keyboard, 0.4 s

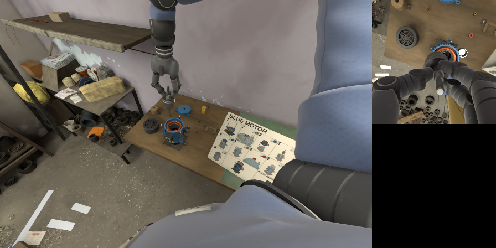R -92 360 495, -8 100 4, 97 8 -22, 2, tips 0 -11 175, 15 15 177, -15 11 176. Base. Head -20 49. Camera 712, 0 76 65, 100 0 0

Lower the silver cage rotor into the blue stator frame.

> d14 f45 s21 q1 x2
